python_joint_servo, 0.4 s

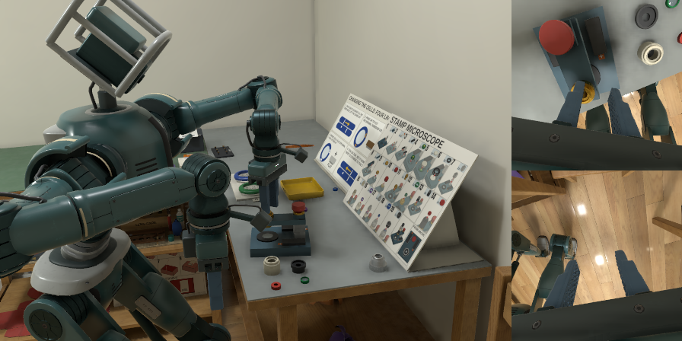R joints 131 76 -122 126 -78 92 29, 342 -321 149, 0 -1 -100, 31 -95 1, 47. L joints 101 36 -95 120 -81 87 -116, 364 100 125, 1 0 -100, -33 -94 0, 32. Torso joints 298. Base. Camera 566 -1007 616, -19 92 -33, 98 19 -5
right.servo_j([2.286, 1.332, -2.121, 2.197, -1.358, 1.608, 0.510])
right.gripper.move(0.047)
left.servo_j([1.768, 0.629, -1.651, 2.089, -1.419, 1.522, -2.032])
left.gripper.move(0.032)
torso.move(0.298)
base.move(0.000, 0.000, 0.000)

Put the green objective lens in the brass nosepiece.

right.servo_j([2.285, 1.332, -2.122, 2.197, -1.359, 1.607, 0.510])
left.servo_j([1.678, 0.359, -1.677, 1.768, -1.485, 1.487, -2.165])
